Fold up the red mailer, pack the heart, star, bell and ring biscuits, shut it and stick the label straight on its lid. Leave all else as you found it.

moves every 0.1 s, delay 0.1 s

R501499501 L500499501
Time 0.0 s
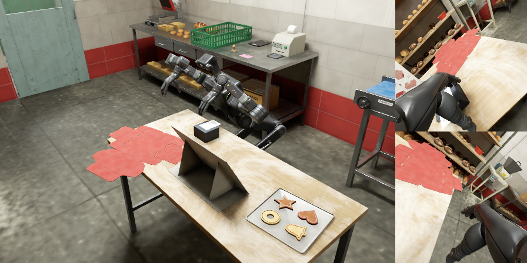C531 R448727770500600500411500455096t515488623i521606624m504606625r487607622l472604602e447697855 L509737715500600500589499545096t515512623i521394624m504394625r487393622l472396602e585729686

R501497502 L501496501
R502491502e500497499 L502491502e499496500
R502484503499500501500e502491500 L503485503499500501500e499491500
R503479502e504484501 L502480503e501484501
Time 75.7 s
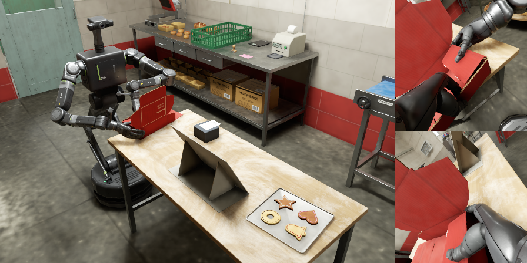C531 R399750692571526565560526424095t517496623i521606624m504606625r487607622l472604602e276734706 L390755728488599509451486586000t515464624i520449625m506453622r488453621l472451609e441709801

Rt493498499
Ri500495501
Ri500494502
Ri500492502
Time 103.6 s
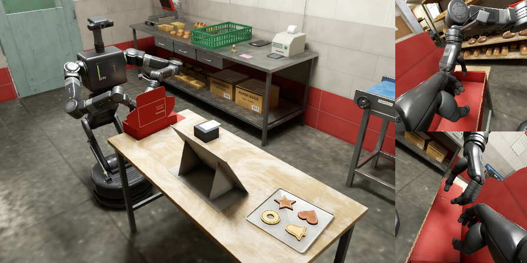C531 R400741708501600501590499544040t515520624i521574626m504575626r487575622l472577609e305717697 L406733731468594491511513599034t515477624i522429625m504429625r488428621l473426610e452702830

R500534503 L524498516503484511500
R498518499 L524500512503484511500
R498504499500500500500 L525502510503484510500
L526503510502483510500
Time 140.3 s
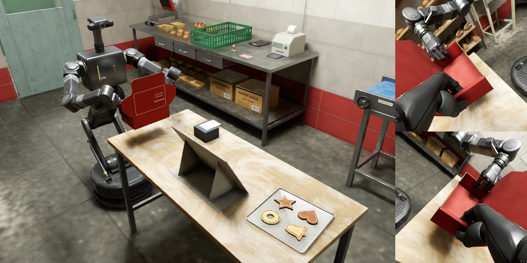C531 R388726678500600500579500562005t515538624i521558625m503558625r487559621l472557609e306703691 L435725715500600501580500561005t516465624i522446626m504445625r488445622l473446610e439706795

L503499504499499500500 B500526500
B500535500
B500543500
B500550500
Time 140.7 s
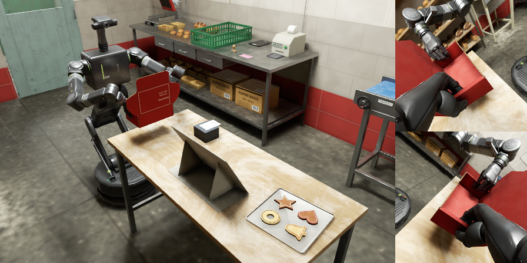C531 R396726684500600500579500562005t515538624i521558625m503558625r487559621l472557609e314703698 L443725721500600500579500561005t516465624i522446626m504445625r488445622l473446610e447706802

B500554500
Rt500514495i499493498m501492497l500497499 B500560500
B501564500
B501567500
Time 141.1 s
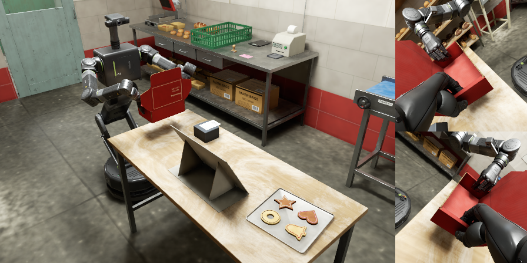C531 R414726699500600500579500562005t515538624i521558625m503558625r487559621l472557609e332703712 L461725735500600500579500561005t516465624i522446626m504445625r488445622l473446610e465706816

B500567500
Lt501484495m500502500 B500568500
Rt501515495r501500500 B500566500
B500564500
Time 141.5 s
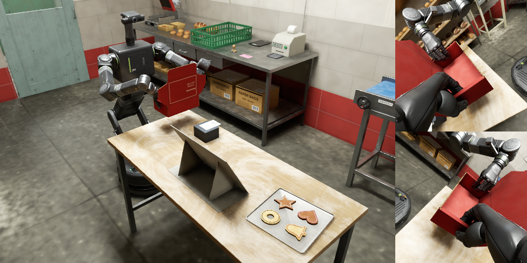C531 R437726717500600500579500562005t515538624i521557625m504557626r487559621l471557609e355703729 L484725753500600500579500561005t516465624i522446626m504445625r488445622l473446610e488706834

B500559500
B500554500
B500549500
B501542500
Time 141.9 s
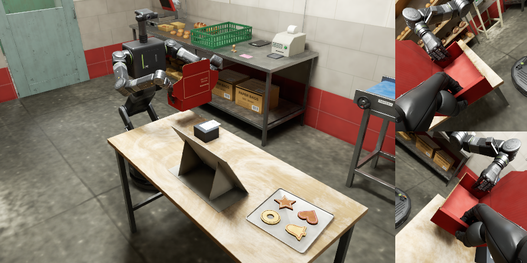C531 R458726733500600500579501562005t515538624i521558625m504558626r488559621l471557609e375703746 L505725769500600500579500561005t516465624i522446626m504445625r488445622l473446610e508706850

B501535500
B500527500
B500517500
B500509500
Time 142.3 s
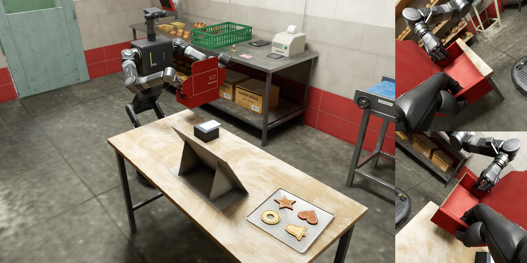C531 R470726742499600500579501562005t515538624i521558625m504558626r488559621l471557609e387703755 L517726779500600500579500561005t516465624i522446626m504445625r488445622l473446610e521706859

B500504497
B500505492
B500510486
B500515479
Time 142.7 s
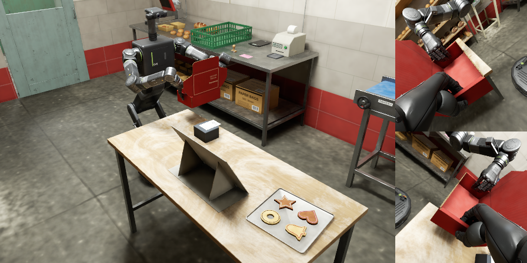C531 R470726743500600500580500560005t515538624i521558625m504558626r488559621l471557609e388703758 L517725779500600500580500559005t516465624i522446626m504445625r488445622l473446610e524706859

B500521472
B501526465
Rm501492496r499500500l502497499 B501530459
B502534453
